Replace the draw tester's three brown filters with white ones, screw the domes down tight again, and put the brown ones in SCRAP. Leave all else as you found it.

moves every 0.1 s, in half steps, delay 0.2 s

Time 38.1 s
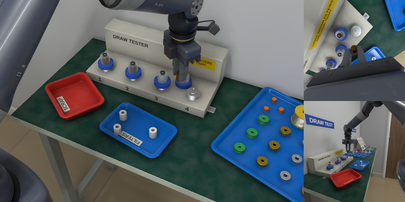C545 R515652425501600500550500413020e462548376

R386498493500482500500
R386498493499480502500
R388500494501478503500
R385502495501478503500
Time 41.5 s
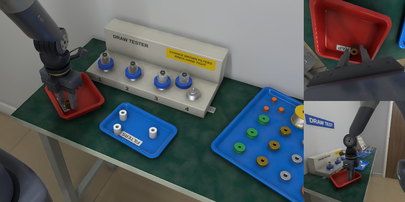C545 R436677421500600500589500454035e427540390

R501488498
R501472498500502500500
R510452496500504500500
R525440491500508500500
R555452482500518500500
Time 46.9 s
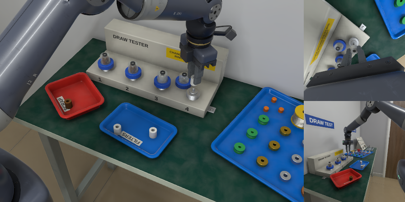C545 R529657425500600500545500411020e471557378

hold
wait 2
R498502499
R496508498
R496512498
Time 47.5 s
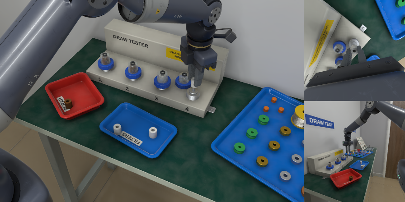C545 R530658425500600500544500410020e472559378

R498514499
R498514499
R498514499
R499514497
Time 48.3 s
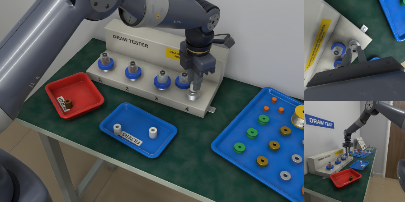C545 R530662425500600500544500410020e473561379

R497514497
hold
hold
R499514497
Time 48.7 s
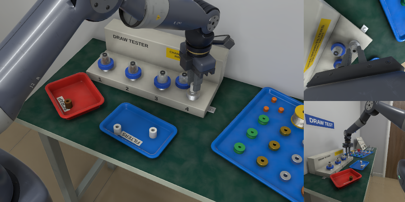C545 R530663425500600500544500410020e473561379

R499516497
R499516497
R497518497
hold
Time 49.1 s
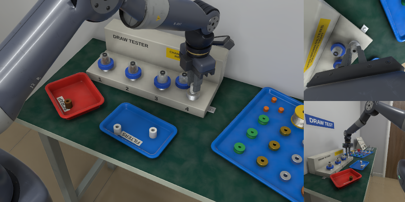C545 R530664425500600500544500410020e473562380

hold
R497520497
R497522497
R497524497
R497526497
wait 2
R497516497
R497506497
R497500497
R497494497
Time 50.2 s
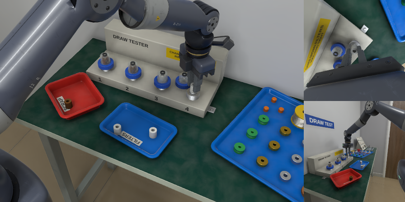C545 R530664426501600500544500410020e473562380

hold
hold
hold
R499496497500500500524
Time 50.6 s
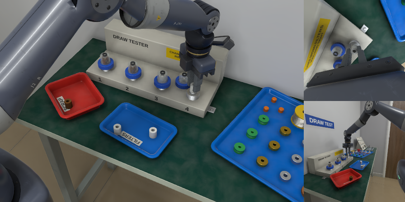C545 R530664425500600500544500410020e473561379

hold
R498496499
hold
hold
hold
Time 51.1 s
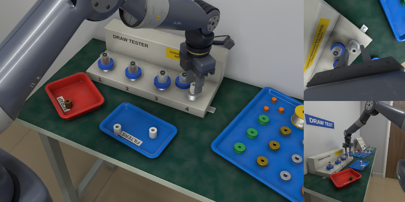C545 R530663425500600500544500410042e473561379

R499492497
R499478497
R496468505500498500500
R490468519500496500500
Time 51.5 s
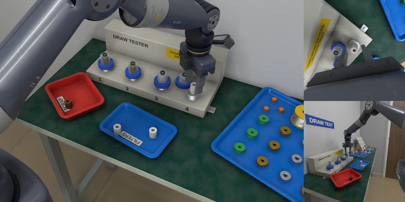C545 R529663425500600500544500410044e473561379

R482476538500492500500
R476486557500488500500
R474500556500488500500
R481510540
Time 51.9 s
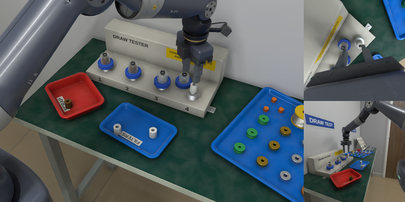C545 R527656431500600500548500412044e470559380

R490510519500496500500
hold
R498502499
hold
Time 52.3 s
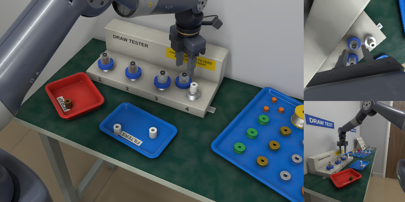C545 R524658439500600499553499415044e469563386

hold
hold
R510494476502506501496
R521492450502510501500
R528500434500512500500
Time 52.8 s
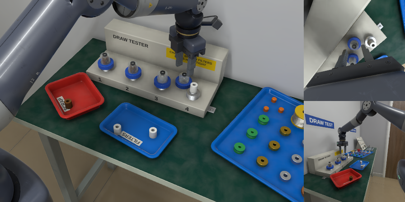C545 R524658439500600500553500415044e469563386

R527514435500512500500
R518524458500508500500
R507528483
R499524497
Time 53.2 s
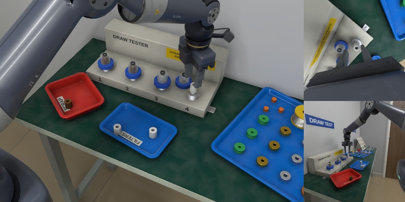C545 R530660426500600500545500411040e472560379

R498514499
R498504499
hold
hold
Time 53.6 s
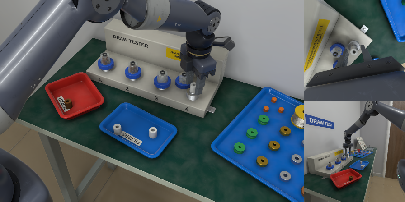C545 R530664425500600500544500410040e473562379

R498500499500500500476
hold
hold
R501498498
hold
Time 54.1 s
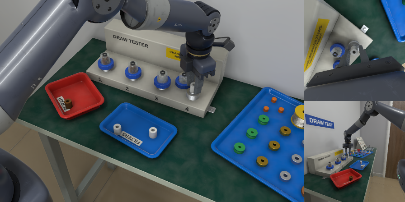C545 R530664425500600500544500410025e473562380

hold
R501496498501500498495
R501492498
R499490497
R499492497
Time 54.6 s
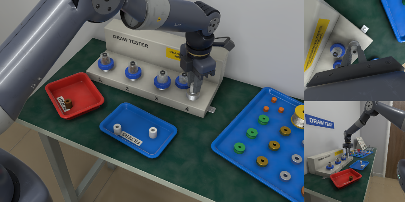C545 R530664425500600500545500410020e473562379

hold
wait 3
R498492499
R498488499
R498486499
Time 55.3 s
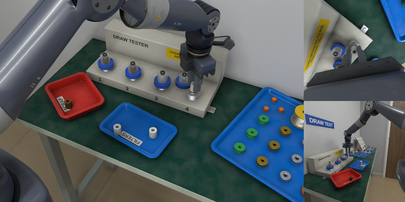C545 R530664425500600500545500410020e473561379

R499488497
R498498499
R498508499
R498512499
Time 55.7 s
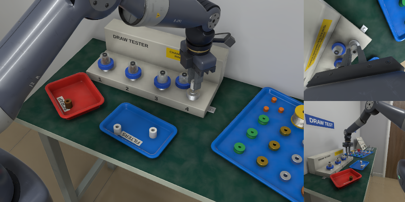C545 R530661425501600500545500410020e472560379

R499512497
R499514497
R499518497
R499520497
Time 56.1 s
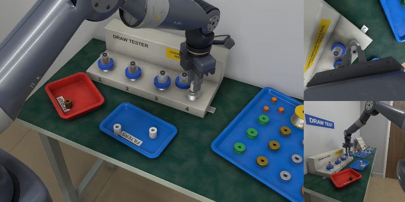C545 R530663426501600500545500410020e473561379

R499522497
R499524497
R499526497
R499530497
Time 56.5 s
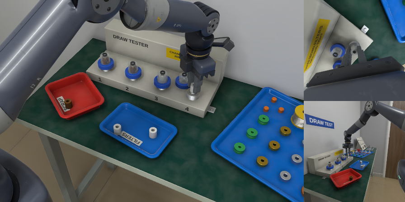C545 R530665426501600501545500410020e473562380

R499534497
hold
hold
hold
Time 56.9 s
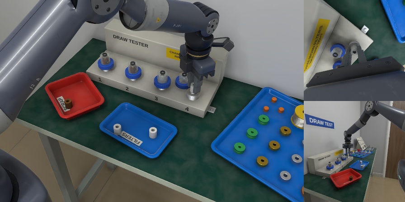C545 R530665426501600501545500410021e473563380

R497534497
R495538496
R495540496
R495540496
hold
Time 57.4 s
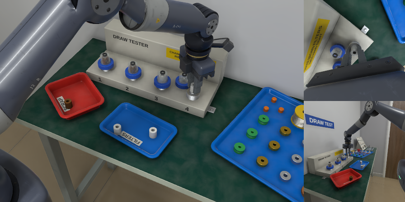C545 R530666426502600501545500410021e473563380

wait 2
R495528496
R497520497
R497512497
R497504497498500504500
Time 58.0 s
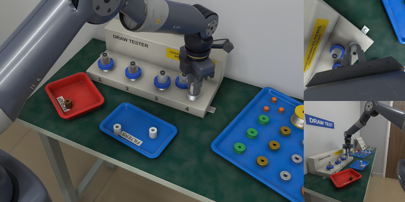C545 R530666426502600501545500410020e473563380

R497498497
R497494497
hold
hold
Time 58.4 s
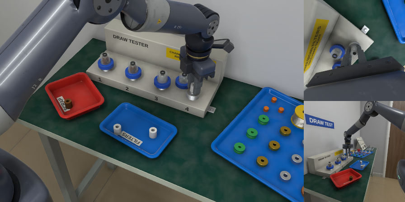C545 R530666426500600500545500410020e474563380

hold
R498492499
hold
R498494499
hold
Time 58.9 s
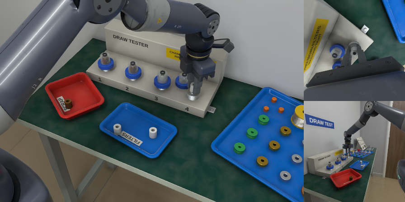C545 R530666426500600500545500410020e473563380

hold
hold
R501488498
R501482498
hold
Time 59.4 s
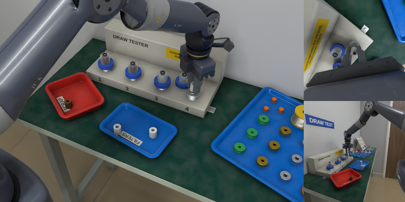C545 R530665426500600500545500410020e473562380

R498500499
R498510499
R498514499
R499516497
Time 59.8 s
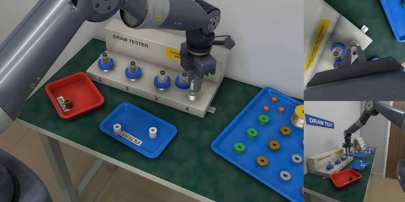C545 R530663426500600500545500410020e473562379

R499520497
R499522497
R497524497
R497522497
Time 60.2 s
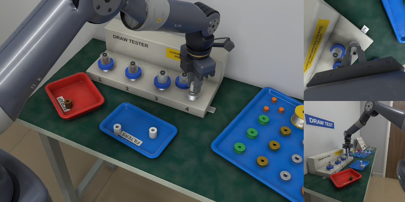C545 R530665426500600500545500410020e473563380

R499518497
R499512497
R499506497
R499504497
hold
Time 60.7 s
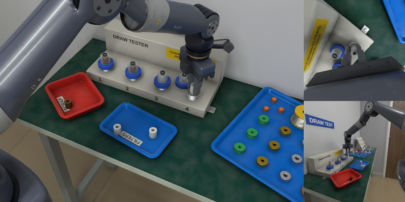C545 R530666426501600501545500410020e474563380

hold
R499498497500500500500
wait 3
R500498500500500500524
hold
hold
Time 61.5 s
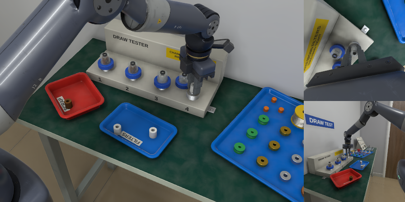C545 R530666426500600500545500410020e474563380

R499500497
hold
hold
R498496499
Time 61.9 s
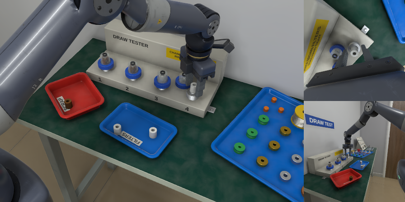C545 R530666426500600500545500410044e474563380

R498488499
R498480499
R499470497
R497464503
R491462516500496500500
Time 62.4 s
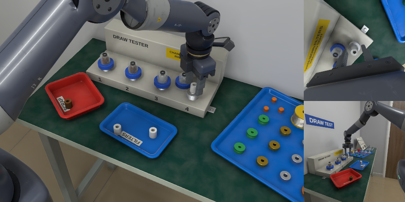C545 R530664426500600500545500410044e473562380

R484468532500492500500
R474482552500490500500
R471496557500490500500
R478508543500492500500
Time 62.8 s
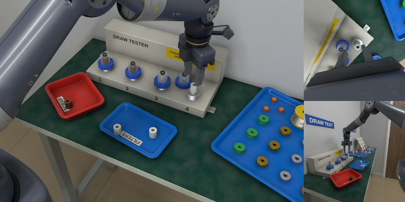C545 R528657429500600500547500412044e471559380

R488510523500494500500
R494506508
hold
hold
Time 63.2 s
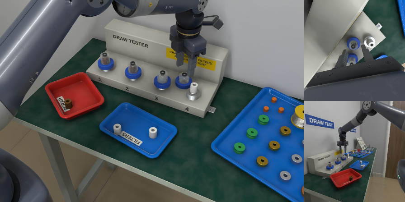C545 R524658439500600500553500415044e469563385

R501510498
R500522500
R500532500
R500534500
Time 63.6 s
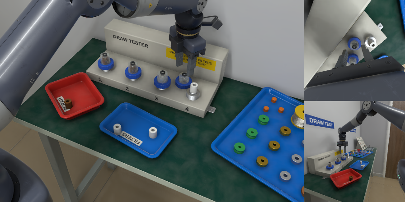C545 R524659439500600500553500415044e469564386

R499528497
R499518497
hold
hold
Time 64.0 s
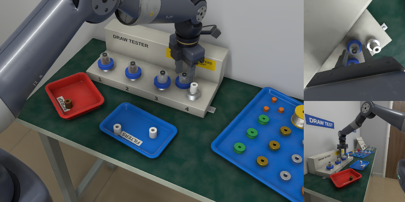C545 R524665439500600500553500415044e470567387

hold
R498500499500500500484
hold
hold
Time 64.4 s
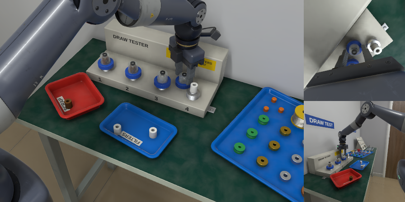C545 R524667439500600500553500415044e470568387

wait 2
R501498498
R501490498500500500496
R499478497
R498456499
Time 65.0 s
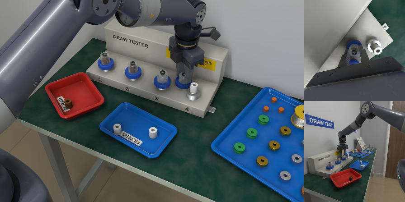C545 R524667439500600500553500415031e470568387

R498434499
R506424481500504500500
R522430448500510500500
R529458430500512500500
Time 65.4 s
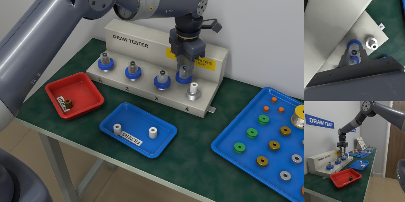C545 R524659440500600500553500415031e469564386

R527496435500512500500
R518514458500508500500
R508510482
hold
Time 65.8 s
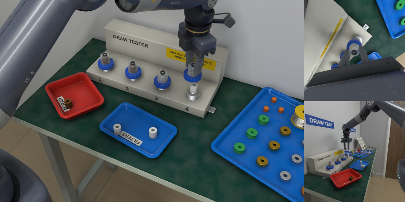C545 R529650428500600500546500411031e470556378

hold
hold
R499506497
R499516497
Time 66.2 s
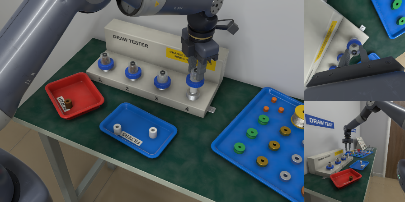C545 R530651425500600500545500410031e470556377

R499528497
R498532499
R498532499
R500528500
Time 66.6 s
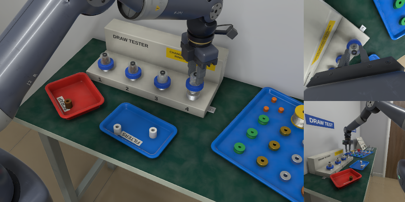C545 R530656425500600500545500410031e471558378

R499520497
R499514497
R501508498
R501506498
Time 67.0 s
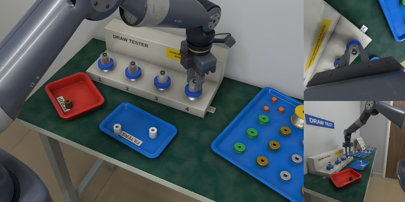C545 R530662425500600500545500411031e473561379

hold
hold
R499498497
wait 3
R501498498500500500530
hold
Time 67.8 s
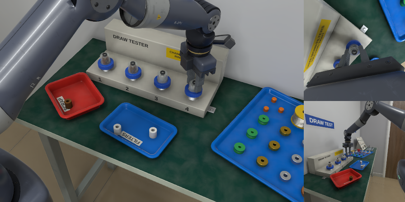C545 R530663425500600500545500411031e473561379

hold
R498498499
hold
hold
